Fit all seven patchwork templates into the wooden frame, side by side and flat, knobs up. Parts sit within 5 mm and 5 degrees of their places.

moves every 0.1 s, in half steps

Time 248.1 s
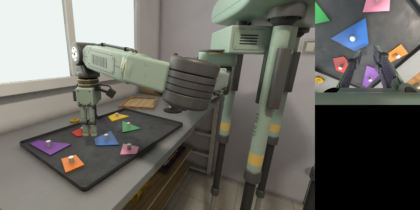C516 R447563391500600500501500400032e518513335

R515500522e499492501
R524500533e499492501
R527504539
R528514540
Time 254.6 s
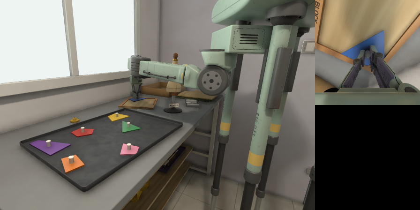C516 R466572556500600500408500461012e481515467

R499502501
hold
hold
R500502500500500500521
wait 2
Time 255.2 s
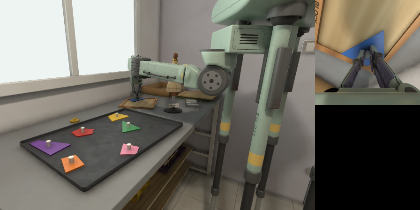C516 R466573556500600500408500461016e481515468

hold
hold
hold
hold
hold
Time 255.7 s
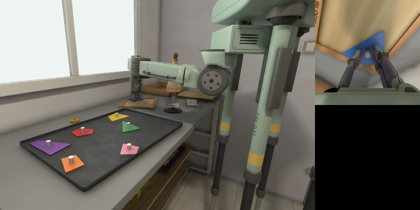C516 R466573556500600500408500461033e481515468

R499478499e501482499
R498456493
R495442470
R491442442501500499500
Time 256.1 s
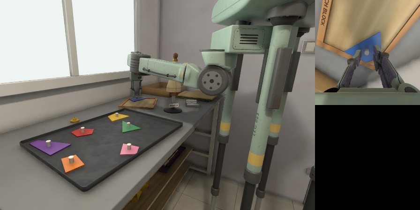C516 R465565554500600500408500461033e480511465

R485454417e456472409
R483474399e455480397
R483486390e460490391
R481492386e467494389
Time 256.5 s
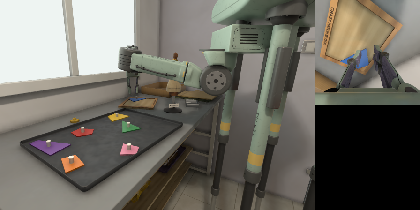C516 R462558536500600501408500461033e471506443

R481496389e476498392
R481498389e483498393
R483500390e491500393
R481502386e498500391
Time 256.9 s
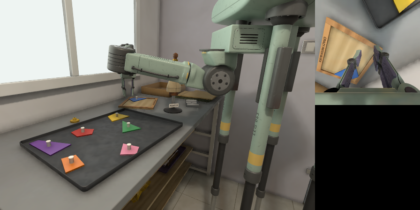C516 R458557509500600501408500461033e467506419

R483502390
R481502389
R481504389e517508398
R481506392e523506403
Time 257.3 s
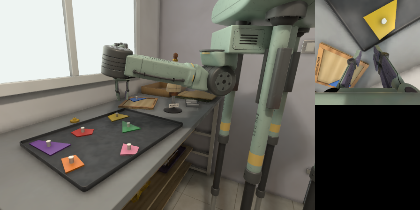C516 R454557485500600501408500461033e469507396

R483514396e527510407
R485520406e527516419
R491528439e518518449
R496534472e508518477
